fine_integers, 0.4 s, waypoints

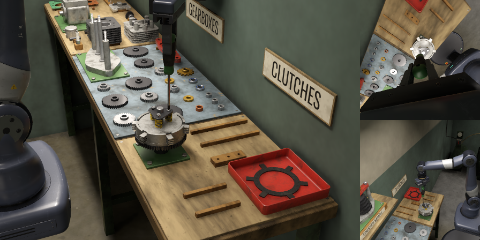R 467 96 300, -1 0 -100, -61 -79 1, 31. Base. Camera 83 -880 715, 33 79 -51, 92 -39 0
46734,9581,30014,29668,-10108,-178,3100,0,0,0

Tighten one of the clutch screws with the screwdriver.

46569,9463,29872,26362,-16881,-50,2127,2,-5,-1
